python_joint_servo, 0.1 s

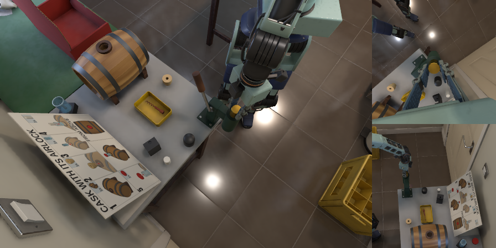R joints 29 28 9 114 -6 39 40, 442 -159 988, 0 1 -100, 83 56 1, 32. Torso joints 445. Camera 765 -282 1610, -37 -5 -93, -14 99 0
arm.servo_j([0.501, 0.493, 0.152, 1.985, -0.101, 0.672, 0.690])
arm.gripper.move(0.032)
torso.move(0.445)

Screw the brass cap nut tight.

arm.servo_j([0.393, 0.492, 0.028, 1.984, -0.020, 0.667, 1.071])
arm.gripper.move(0.000)
